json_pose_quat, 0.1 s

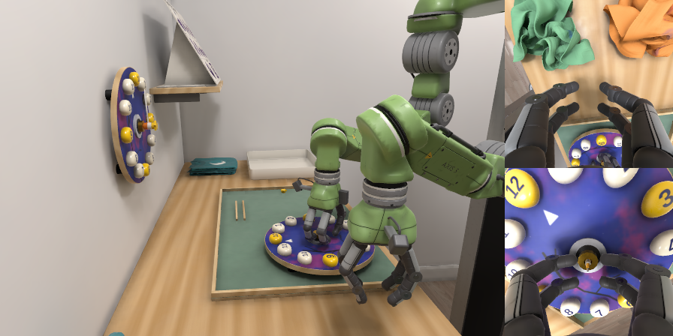R 428 35 47, 0 0 -100, -64 -77 0, 30, tips 18 -23 131, 18 23 131, -18 22 130, -18 -22 130. L 431 339 123, 0 0 -100, 98 -18 0, 29, tips 19 23 147, 18 -23 146, -18 -23 146, -18 22 146. Base. Camera 643 784 463, -5 -96 -29, -100 6 -2
{"right": {"position": [0.428, 0.035, 0.047], "rotation": [0.000, 0.940, -0.342, 0.000], "gripper": 0.030, "thumb": [0.018, -0.023, 0.131], "index": [0.018, 0.023, 0.131], "middle": [-0.018, 0.022, 0.130], "ring": [-0.018, -0.022, 0.130]}, "left": {"position": [0.431, 0.339, 0.123], "rotation": [0.001, 0.767, 0.641, -0.002], "gripper": 0.029, "thumb": [0.019, 0.023, 0.147], "index": [0.018, -0.023, 0.146], "middle": [-0.018, -0.023, 0.146], "ring": [-0.018, 0.022, 0.146]}, "base": [0.000, 0.000, 0.000]}

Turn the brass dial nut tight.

{"right": {"position": [0.424, 0.028, 0.046], "rotation": [0.001, 0.994, -0.105, -0.001], "thumb": [0.019, -0.023, 0.131], "index": [0.018, 0.023, 0.130], "middle": [-0.018, 0.022, 0.131]}, "left": {"thumb": [0.019, 0.022, 0.146], "index": [0.018, -0.023, 0.147], "middle": [-0.018, -0.023, 0.147]}}
